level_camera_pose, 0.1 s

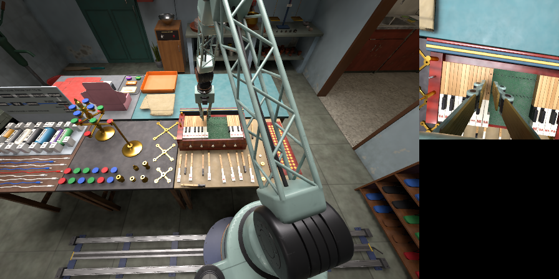R -31 815 791, 0 100 0, 100 0 3, 22. Base. Camera 1000, 0 81 59, 100 0 0
R492704448500600500600500503022 B500500500

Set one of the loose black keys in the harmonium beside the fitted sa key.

R490701443
